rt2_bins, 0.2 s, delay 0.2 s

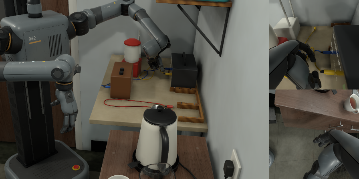R 503 -170 105, -55 -18 -82, 83 4 -56, 96, tips 17 -13 122, 29 106 124, 6 107 124, -18 107 121. L 410 529 67, 28 40 -87, 90 -43 10, 12, tips 17 -26 108, 26 -66 109, 6 -44 75, -13 -40 67. Base. Camera 1423 -713 798, -61 63 -48, 70 71 5

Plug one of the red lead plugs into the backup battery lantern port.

0 128 128 128 128 128 128 0 128 128 128 128 128 128 128 128 128 128 128 128 123 115 133 106 119 115 223 128 128 128 128 128 128 128 128 128 128 128 128 128 128 128
